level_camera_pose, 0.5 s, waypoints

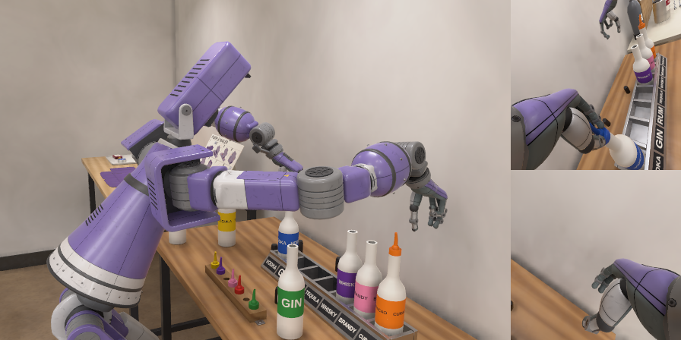R 452 402 1178, 0 100 0, 88 0 48, 52, tips 15 13 124, 24 80 125, 6 80 125, -10 40 66. L 127 422 1547, 2 100 0, -96 2 28, 11, tips 15 -30 125, 24 -56 126, 6 -55 124, -10 -40 66. Base. Camera 703, 0 22 98, 100 -2 0
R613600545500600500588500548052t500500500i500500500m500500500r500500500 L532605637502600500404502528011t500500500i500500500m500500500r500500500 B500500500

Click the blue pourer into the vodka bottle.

L531604637501600500404501528000t502482494i497510495m500510496r500500495
